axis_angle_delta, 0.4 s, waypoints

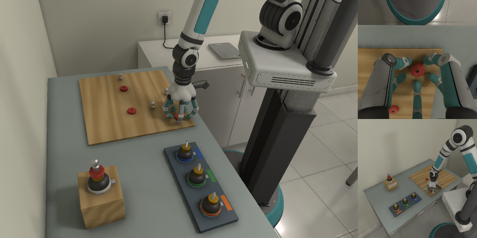R 393 192 31, 0 0 -100, 51 86 0, 52, tips 0 -33 146, 34 -11 146, 20 28 146, -20 27 147, -33 -11 146. Base. Camera 410 992 668, -2 -77 -64, -100 -5 8

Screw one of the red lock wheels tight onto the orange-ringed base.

position: 0.0 0.0 -0.7; rotation: 0.42 -0.84 -0.33 0.1; gripper: 3.9; thumb: 0.0 0.8 0.0; index: -0.6 0.2 0.0; middle: -0.3 -0.5 0.0; ring: 0.4 -0.6 0.0; little: 0.6 0.2 0.0
base: 0.0 0.0 0.0
